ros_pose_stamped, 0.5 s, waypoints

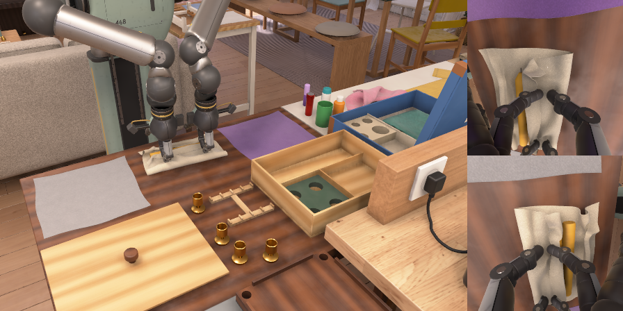R 546 -119 836, -16 3 -99, -97 16 16, 4, tips 0 -11 145, 23 102 129, 0 10 147, -23 102 129. L 567 1 836, -16 3 -99, 97 -17 -16, 4, tips 0 11 145, 23 -103 129, 0 -10 146, -23 -98 133. Base. Camera 1503 -515 1505, -70 46 -55, 55 83 0
right_pose: {position: {x: 0.5463, y: -0.1194, z: 0.8359}, orientation: {x: 0.644, y: -0.761, z: -0.062, w: 0.051}}
right_gripper: {position: 0.0036}
right_thumb: {thumb_x: 0.0000, thumb_y: -0.0111, thumb_z: 0.1446}
right_index: {index_x: 0.0230, index_y: 0.1024, index_z: 0.1290}
right_middle: {middle_x: 0.0000, middle_y: 0.0102, middle_z: 0.1466}
right_ring: {ring_x: -0.0230, ring_y: 0.1023, ring_z: 0.1290}
left_pose: {position: {x: 0.5666, y: 0.0013, z: 0.8362}, orientation: {x: -0.764, y: -0.641, z: 0.052, w: 0.061}}
left_gripper: {position: 0.0039}
left_thumb: {thumb_x: 0.0000, thumb_y: 0.0114, thumb_z: 0.1448}
left_index: {index_x: 0.0230, index_y: -0.1029, index_z: 0.1287}
left_middle: {middle_x: 0.0000, middle_y: -0.0102, middle_z: 0.1461}
left_ring: {ring_x: -0.0230, ring_y: -0.0984, ring_z: 0.1328}
base: {forward: 0.0000, left: 0.0000, turn_left: 0.000}

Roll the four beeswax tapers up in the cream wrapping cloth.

right_pose: {position: {x: 0.5409, y: -0.1183, z: 0.8347}, orientation: {x: 0.644, y: -0.760, z: -0.072, w: 0.058}}
right_gripper: {position: 0.0405}
right_thumb: {thumb_x: 0.0000, thumb_y: -0.0360, thumb_z: 0.1443}
right_index: {index_x: 0.0230, index_y: 0.1025, index_z: 0.1289}
right_middle: {middle_x: 0.0000, middle_y: 0.0276, middle_z: 0.1463}
right_ring: {ring_x: -0.0230, ring_y: 0.1026, ring_z: 0.1287}
left_pose: {position: {x: 0.5607, y: 0.0021, z: 0.8352}, orientation: {x: -0.763, y: -0.640, z: 0.059, w: 0.067}}
left_gripper: {position: 0.0401}
left_thumb: {thumb_x: 0.0000, thumb_y: 0.0355, thumb_z: 0.1437}
left_index: {index_x: 0.0230, index_y: -0.1032, index_z: 0.1288}
left_middle: {middle_x: 0.0000, middle_y: -0.0266, middle_z: 0.1466}
left_ring: {ring_x: -0.0230, ring_y: -0.1027, ring_z: 0.1286}
base: {forward: -0.0002, left: 0.0000, turn_left: 0.000}
